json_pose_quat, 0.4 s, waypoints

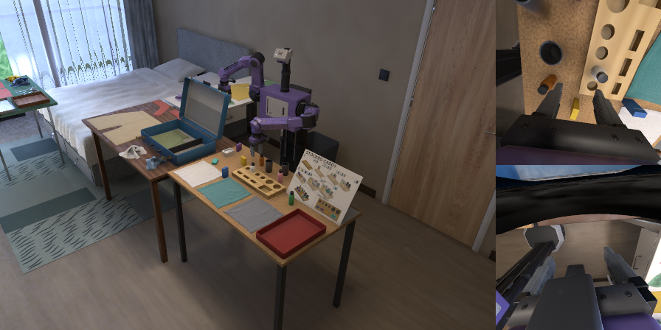R 179 -485 1111, 0 0 -100, 0 -100 0, 94. L 440 97 967, 0 1 -100, 100 -10 0, 58. Base. Camera 2105 1611 2207, -62 -59 -51, -69 72 1
{"right": {"position": [0.179, -0.485, 1.111], "rotation": [0.000, 1.000, 0.000, 0.000], "gripper": 0.094}, "left": {"position": [0.440, 0.097, 0.967], "rotation": [0.002, -0.741, -0.672, -0.003], "gripper": 0.058}, "base": [0.000, 0.000, 0.000]}

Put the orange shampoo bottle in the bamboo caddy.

{"left": {"position": [0.358, 0.068, 0.948], "rotation": [0.004, -0.741, -0.672, -0.001]}}
